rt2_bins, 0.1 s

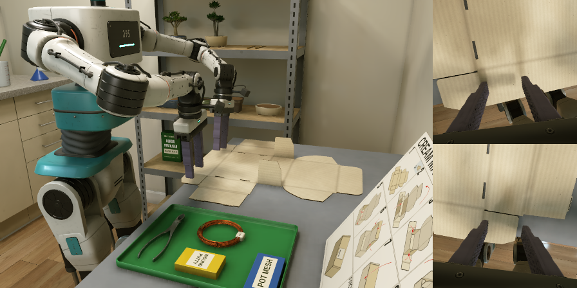R 361 -67 44, 2 10 -100, -16 -98 -10, 60. L 391 176 34, -3 -20 -98, -14 -97 21, 60. Base. Camera 626 -1027 454, -19 93 -32, 98 20 -1

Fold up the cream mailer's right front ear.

0 127 128 126 127 127 128 135 128 128 128 128 128 128 135 128 128 128
